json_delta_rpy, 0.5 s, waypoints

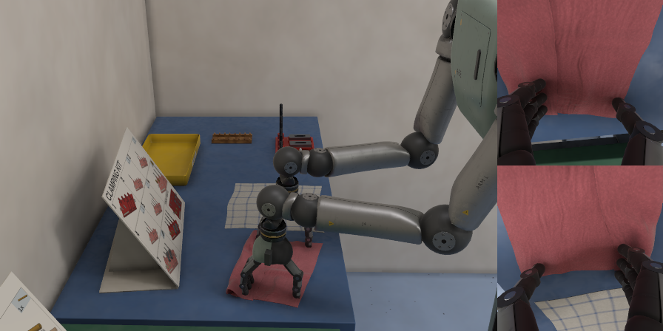R 510 -123 857, 2 0 -100, 98 -20 2, 110, tips 0 -64 145, 23 63 146, 0 64 146, -23 62 147. L 541 90 858, 1 0 -100, -98 22 -1, 100, tips 0 59 145, 23 -59 147, 0 -59 147, -23 -60 147. Base. Camera 518 1167 1699, 6 -90 -43, -100 -6 -2

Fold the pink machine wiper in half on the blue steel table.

{"right": {"position": {"x": -5.3, "y": 0.4, "z": -4.7}, "rotation": {"roll": -0.1, "pitch": 0.4, "yaw": 1.6}, "grip": 0.95, "thumb": {"thumb_x": 0.0, "thumb_y": -7.5, "thumb_z": -0.3}, "index": {"index_x": 0.0, "index_y": 5.7, "index_z": 0.0}, "middle": {"middle_x": 0.0, "middle_y": 4.2, "middle_z": 0.5}, "ring": {"ring_x": 0.0, "ring_y": 4.2, "ring_z": -0.5}}, "left": {"position": {"x": -10.5, "y": 2.1, "z": -5.6}, "rotation": {"roll": 0.2, "pitch": 0.3, "yaw": 1.5}, "grip": 0.90, "thumb": {"thumb_x": 0.0, "thumb_y": 10.3, "thumb_z": -1.6}, "index": {"index_x": 0.0, "index_y": -5.9, "index_z": -0.1}, "middle": {"middle_x": 0.0, "middle_y": -5.6, "middle_z": -0.1}, "ring": {"ring_x": 0.0, "ring_y": -2.7, "ring_z": 0.0}}}
